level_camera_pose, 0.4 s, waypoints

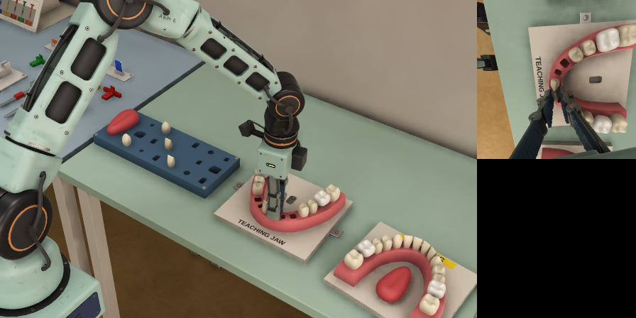R 87 935 970, 0 100 1, 40 -1 92, 14. Base. Camera 1002, 1 64 77, 100 -1 0
R522734492500600501540499592014 B500500500

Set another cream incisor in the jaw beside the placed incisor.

R522734492500600501540499592030
